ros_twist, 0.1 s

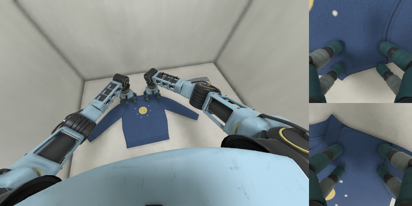R 541 -79 824, 0 0 -100, 0 -100 0, 49, tips 19 -33 131, 19 33 131, -19 33 131, -19 -33 131. L 539 92 824, 0 0 -100, 0 100 0, 50, tips 19 33 131, 19 -33 131, -19 -33 131, -19 33 131. Base. Camera 120 -13 1479, 49 -10 -87, -19 -98 0

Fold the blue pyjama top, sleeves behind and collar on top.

right_twist: {linear: {x: 0.003, y: 0.001, z: -0.018}, angular: {x: 0.00, y: 0.00, z: 0.00}}
right_gripper: {position: 0.050}
right_thumb: {thumb_x: 0.000, thumb_y: 0.000, thumb_z: 0.000}
right_index: {index_x: 0.000, index_y: 0.000, index_z: 0.000}
right_middle: {middle_x: 0.000, middle_y: 0.000, middle_z: 0.000}
right_ring: {ring_x: 0.000, ring_y: 0.000, ring_z: 0.000}
left_twist: {linear: {x: 0.004, y: 0.001, z: -0.013}, angular: {x: 0.00, y: 0.00, z: 0.00}}
left_gripper: {position: 0.050}
left_thumb: {thumb_x: 0.000, thumb_y: 0.000, thumb_z: 0.000}
left_index: {index_x: 0.000, index_y: 0.000, index_z: 0.000}
left_middle: {middle_x: 0.000, middle_y: 0.000, middle_z: 0.000}
left_ring: {ring_x: 0.000, ring_y: 0.000, ring_z: 0.000}
cmd_vel: {linear: {x: 0.000, y: 0.000}, angular: {z: 0.00}}
